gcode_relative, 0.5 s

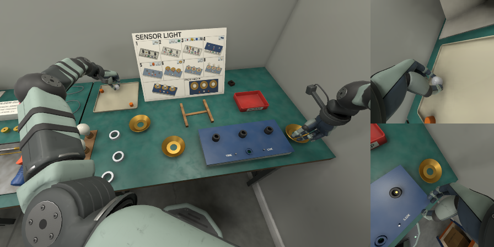R 516 -238 101, -30 47 -83, 43 -71 -56, 26, tips 12 20 104, 20 59 105, 6 58 105, -8 34 55. L 561 607 24, 0 0 -100, -100 1 0, 10, tips 13 -23 105, 13 -54 106, 5 -37 62, -8 -34 55. Base. Head 22 54. Camera 123 30 546, 54 22 -81, 37 -93 0

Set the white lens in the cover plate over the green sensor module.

T1 G91 G1 X0.0 Y0.0 Z0.0 A0.0 B0.0 C0.0 S26.3
T2 G91 G1 X-13.9 Y-82.0 Z61.0 A-0.1 B0.0 C-6.0 S0.0
T2 M100 (thumb) 0.7 -7.0 -2.3
T2 M100 (index) 0.8 4.7 -1.9
T2 M100 (middle) 0.1 -0.2 -4.0
T2 M100 (ring) 0.0 -0.1 -3.3
